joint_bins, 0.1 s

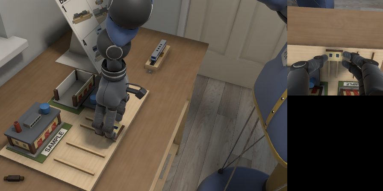R joints 117 9 -108 109 -69 20 118, 641 124 62, 1 0 -100, 32 95 1, 43, tips 0 -33 177, 15 32 178, -15 32 178. Torso joints 499. Camera 562 670 667, 0 -74 -67, -100 -6 6

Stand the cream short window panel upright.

130 129 129 128 128 130 124 71 128 128 128 128 128 128 128 128 128 128
